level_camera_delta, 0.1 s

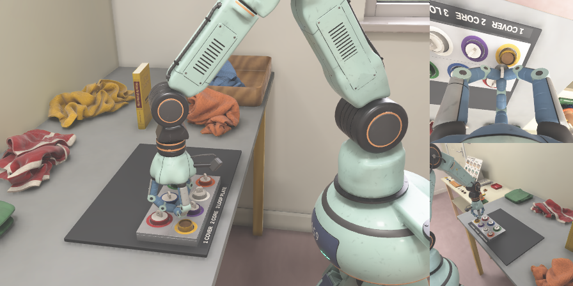R -100 568 833, 0 100 0, -50 0 -87, 2, tips 0 -10 133, 8 6 134, -5 3 132. Base. Camera 633, -1 44 90, 100 3 0

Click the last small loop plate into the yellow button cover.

R512513490499500499498t500508494i489490490m507497495 B500500500
